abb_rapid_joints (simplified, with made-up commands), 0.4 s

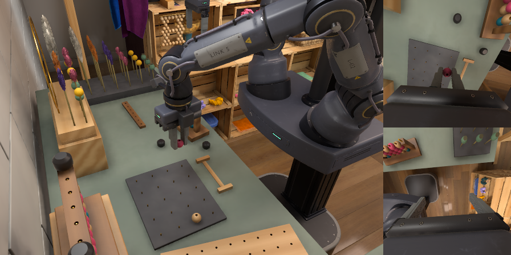R joints 15 -19 -13 116 -23 74 -23, 230 -402 252, 0 0 -100, 0 -100 0, 110. L joints -15 47 14 85 -32 62 -37, 500 32 117, 0 0 -100, -99 -17 0, 21. Torso joints 481. Base. Camera 737 580 612, -36 -72 -60, -90 44 1
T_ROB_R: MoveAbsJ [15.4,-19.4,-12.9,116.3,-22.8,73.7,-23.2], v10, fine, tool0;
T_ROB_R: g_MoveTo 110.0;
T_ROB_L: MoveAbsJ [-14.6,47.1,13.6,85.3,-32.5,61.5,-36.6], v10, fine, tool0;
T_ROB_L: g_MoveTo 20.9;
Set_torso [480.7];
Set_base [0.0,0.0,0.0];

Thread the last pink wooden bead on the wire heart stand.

T_ROB_L: MoveAbsJ [-26.2,47.0,15.4,88.2,-30.4,62.7,-24.0], v300, fine, tool0;
T_ROB_L: g_MoveTo 15.3;
